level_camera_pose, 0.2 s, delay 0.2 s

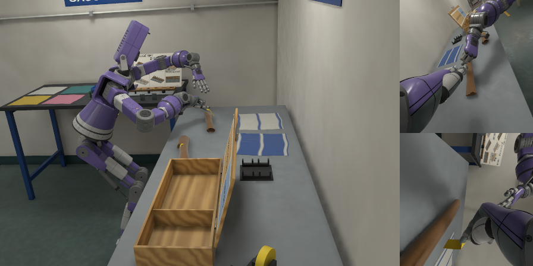R 3 676 2104, 86 50 11, -13 0 99, 0, tips 7 53 120, 20 33 118, 6 47 63, -10 43 55. L -51 620 2322, -2 100 4, -37 -4 93, 30, tips 55 -104 74, 27 -143 97, 5 -153 102, -18 -145 97. Base. Camera 1628, -2 37 93, 100 6 0
R501669776586550511487500599000t500500500i500500500m500500500r500500500 L487655831498600504463496593030t500500500i500500500m500500500r500500500 B500500500

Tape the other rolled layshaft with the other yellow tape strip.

R501671776t511521490i503488492m500498500 L496662824500600501476499597029
